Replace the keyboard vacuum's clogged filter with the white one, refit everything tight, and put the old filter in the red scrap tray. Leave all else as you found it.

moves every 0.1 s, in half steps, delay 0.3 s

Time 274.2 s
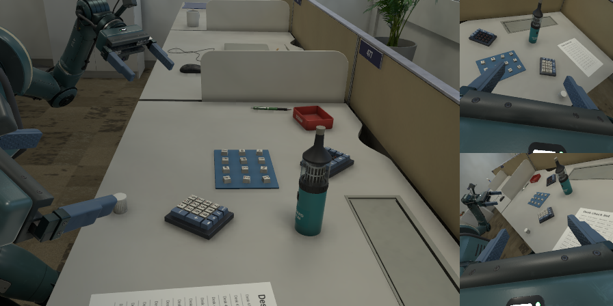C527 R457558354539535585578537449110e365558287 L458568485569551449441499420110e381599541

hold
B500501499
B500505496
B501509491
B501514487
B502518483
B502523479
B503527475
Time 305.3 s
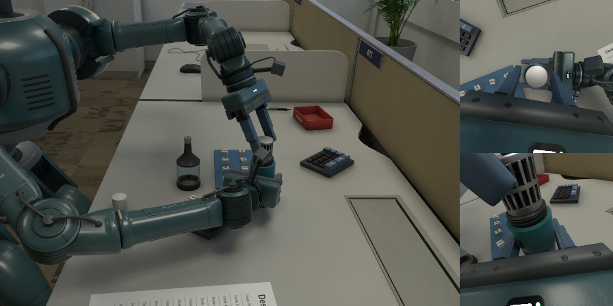C527 R522618461534521592594500465053e433603385 L521598453540589477450500413055e482554539

hold
L500500500500500500460
L500500500500500500460
L500500500500500500460
L500500500500500500460
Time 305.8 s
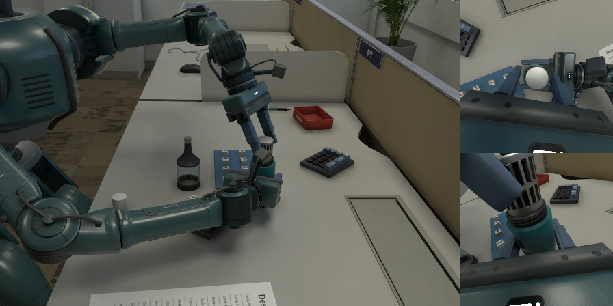C527 R522618461534521592594500465053e433603385 L521598453540589477450500413055e482553539

L500500500500500500463
hold
L500494500
L500480500
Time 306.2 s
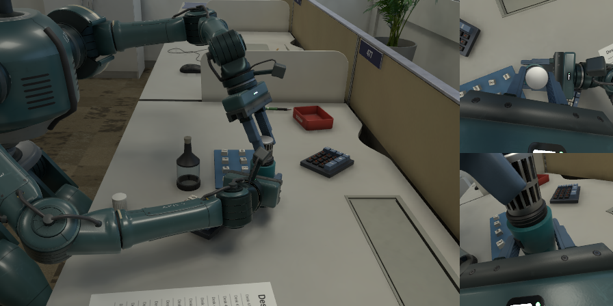C527 R522618461534521592594500465053e433603385 L521598453540589477450500413037e482553539

L502458499
L502440499
L517440510500498500500
L545456529500494500500
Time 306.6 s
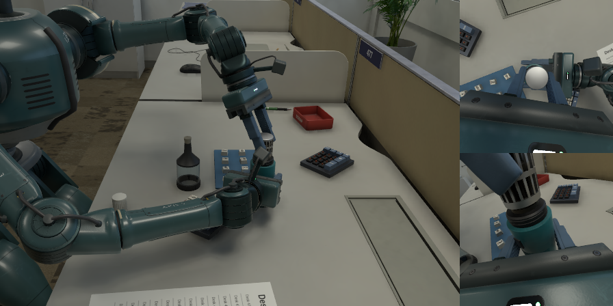C527 R522618461534521592594500465053e433603385 L521595453540589477450500413037e482553539

L571490547500488500500
L584528558500486500500
L584558558500486500500
L578574554500488500500
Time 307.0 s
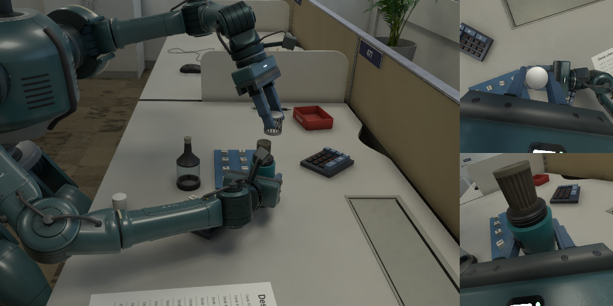C527 R522618461534521592594500465053e433603385 L527584457540589478453500412037e481548539

L566582545499490498500
L549582535499492498500
L533582524501494498500
L523584515500496500500
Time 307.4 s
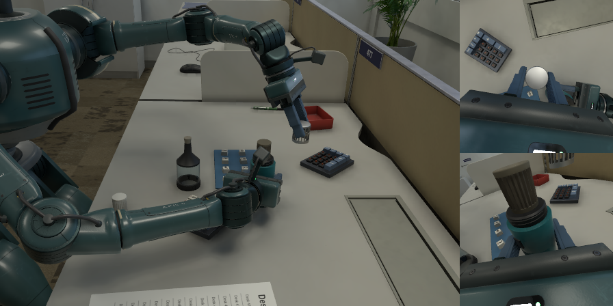C527 R522618461534521592594500465053e433603385 L544597469542589482461500408037e482554542

L512584507500498500500
L505576503
L502560499
L500540500
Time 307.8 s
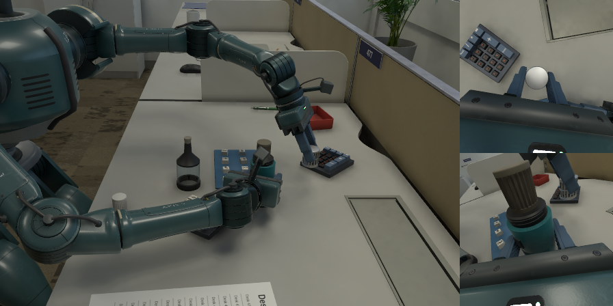C527 R522618461534521592594500465053e433603385 L551612474543589484465500406037e482563542

L501522502
hold
hold
L500506500500498500515
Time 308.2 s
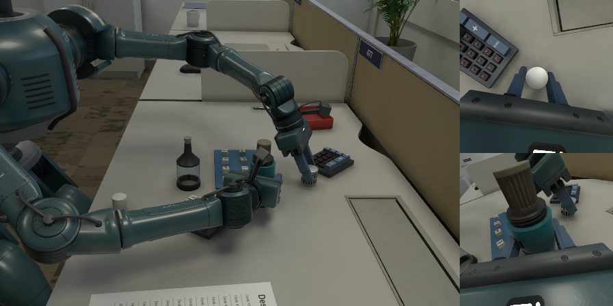C527 R522618461534521592594500465053e433603385 L552626474543589484465500406037e482569541

hold
hold
hold
hold
L500502500
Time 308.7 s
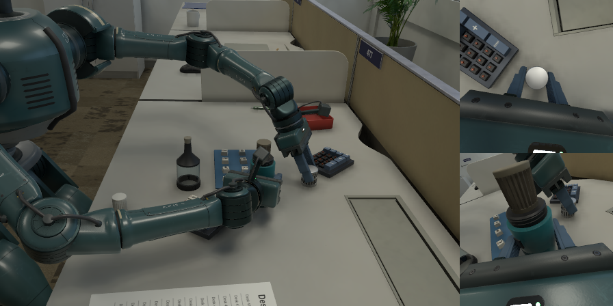C527 R522618461534521592594500465053e433603385 L552626474544589484466500406037e482569542

hold
hold
L500494500
L500482500
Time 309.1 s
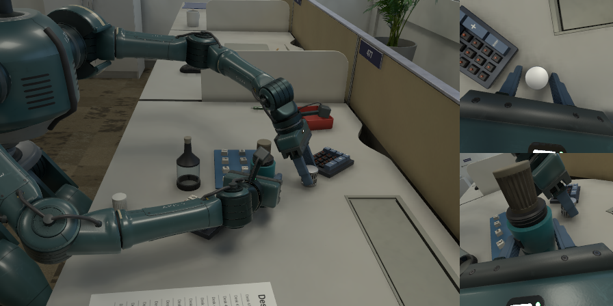C527 R522618461534521592594500465053e433603385 L552627474543589484466500406052e482570541

L500460500e502474501
L500436500
L495416497500502500500
L487402491
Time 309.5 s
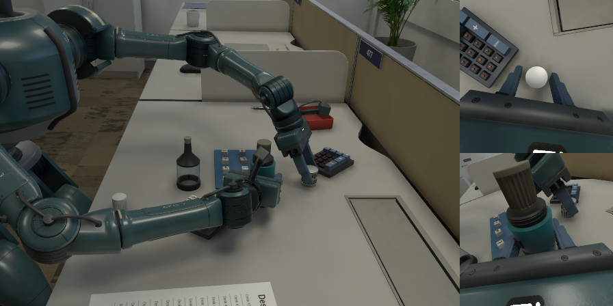C527 R522618461534521592594500465053e433603385 L551625474543589484466500406052e482569542

L471398483499504498495
L452406474499508496500
L433426464497510495500
L416450456496512493500
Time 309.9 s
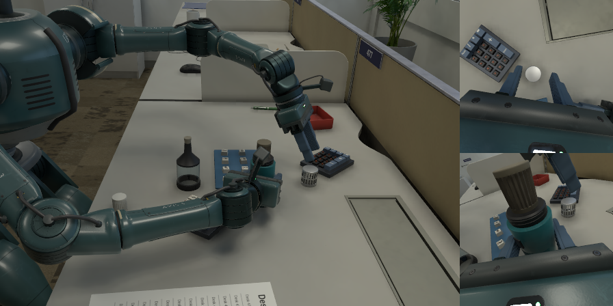C527 R522618461534521592594500465053e433603385 L551611474543589484465500406052e482560543

L406470450496514493500
L404480449496514493500
L417494454496512493500
L441516464497510495500
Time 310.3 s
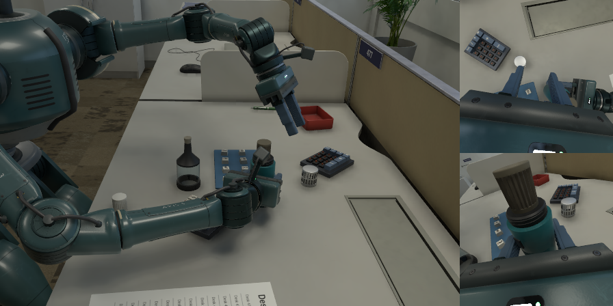C527 R522618461534521592594500465053e433603385 L539593468546587479460500408047e481553546

L474534474e503506489
L503542481500502500500
L517538485
L518532491
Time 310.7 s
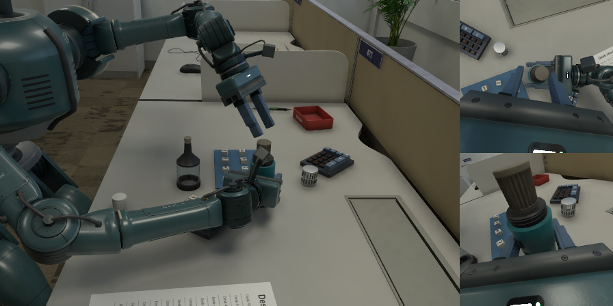C527 R522618461534521592594500465053e433603385 L519591457549583472451500413047e481552546

L511518495
L505508497
hold
hold
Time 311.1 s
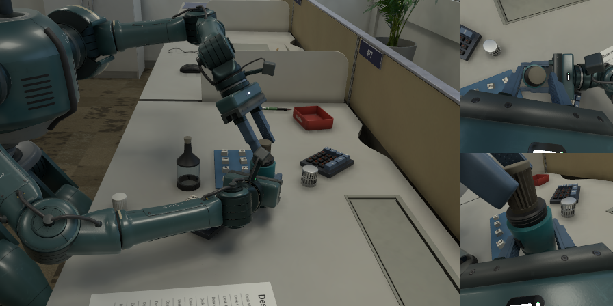C527 R522618461534521592594500465053e433603385 L520598454549583472450500413047e482555543

hold
L501500502500500500460
L501500502500500500460
L500500500500500500460
L500500500500500500464
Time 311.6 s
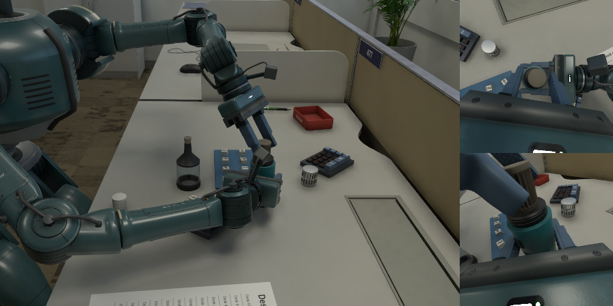C527 R522618461534521592594500465053e433603385 L521600453549583472450500413047e482555542

L500500500
hold
L500496500
L500490500
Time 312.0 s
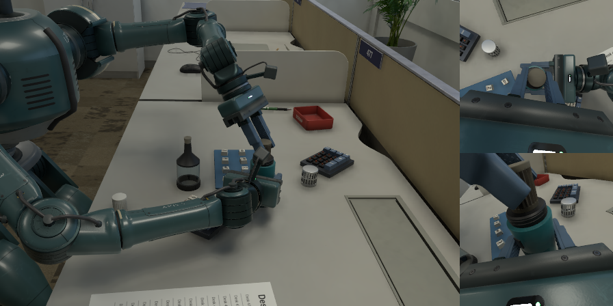C527 R522618461534521592594500465053e433603385 L521600453549583472450500413029e482555542

L502480499
L502472499
L500470500
L498472501
L501466502
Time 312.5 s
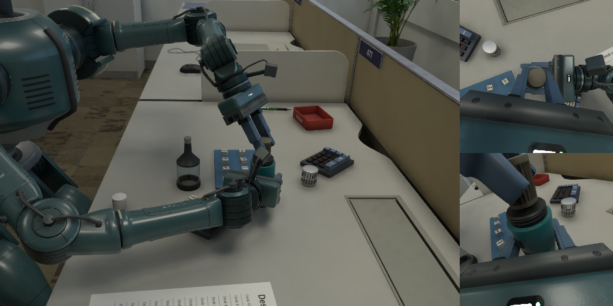C527 R522618461534521592594500465053e433603385 L521598453548583472450500413029e482554542

L503458503
L512454524500496500500
L526452557500490500500
L536464588501486502500
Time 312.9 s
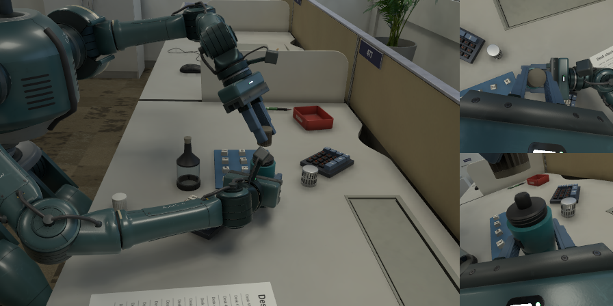C527 R522618461534521592594500465053e433603385 L521592453549583472450500413029e482551542

L542490605501482504500
L546508612501480502500e479506570
L544516612501480502500e476506566
L545516614502480501500
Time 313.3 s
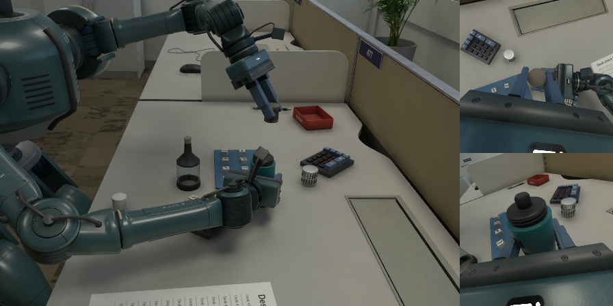C527 R522618461534521592594500465053e433603385 L526582464550583475455500411029e480548549

L546518612502482501500
L546518612501482502500
L547518614500480500500
L545516614502480499500
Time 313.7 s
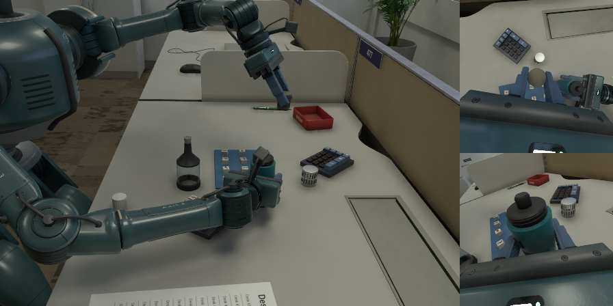C527 R522618461534521592594500465053e433603385 L535584488552584483469500405029e475550564

L545518614502480499500
L546516612500480500500
L546516612499480498500e482506525
L544516612501480498500e485504521
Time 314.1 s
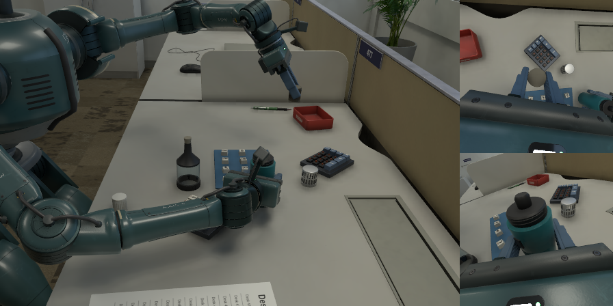C527 R522618461534521592594500465053e433603385 L545588512553584490482500402029e469554574

L545516614501480498500e484506519
L544518612501480498500
L544520612501480498500
L542528605501482498500
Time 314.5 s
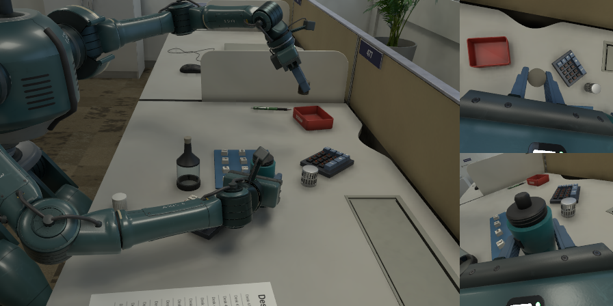C527 R522618461534521592594500465053e433603385 L555591536554584498497500400029e465556580

L536544590499484498500
L526558566499488498500
L518572543501492498500
L510568522
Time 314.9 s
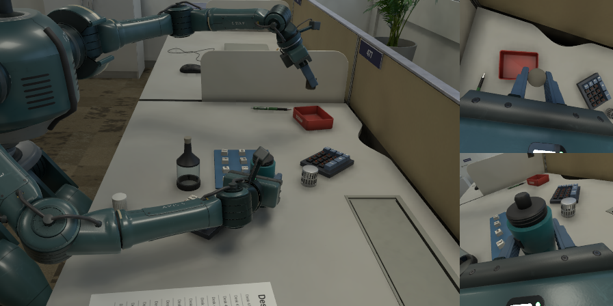C527 R522618461534521592594500465053e433603385 L564596560555584506511500401029e464558581

L504552507
L500530500
L499514498
hold
